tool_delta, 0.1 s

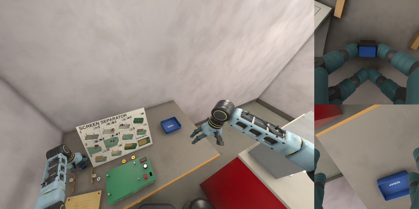R 257 518 282, 0 100 0, -100 0 0, 112, tips 19 -66 131, 19 66 131, -19 66 131, -19 -66 131. L -494 763 235, 3 100 7, -70 7 -71, 18, tips 19 18 130, 19 -16 131, -19 -3 129, -19 7 130. Base. Head 0 43. Camera 785, 0 68 73, 100 0 0

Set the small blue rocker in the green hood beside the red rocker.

R500500500t500500500i500500500m500500500r500500500 L499501496500500500486t500483493i500525488m500520487r500478488 B500500500
